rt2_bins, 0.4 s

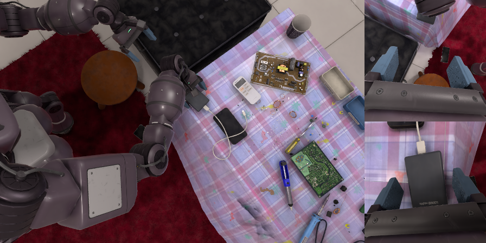R 744 -199 29, 12 -64 -76, -98 -17 0, 90. L 681 31 150, 21 -68 -70, -95 -30 1, 90. Camera 563 -362 1058, 8 10 -99, 80 -59 0

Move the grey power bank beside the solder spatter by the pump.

0 128 128 124 128 128 128 10 128 128 128 128 128 128 12
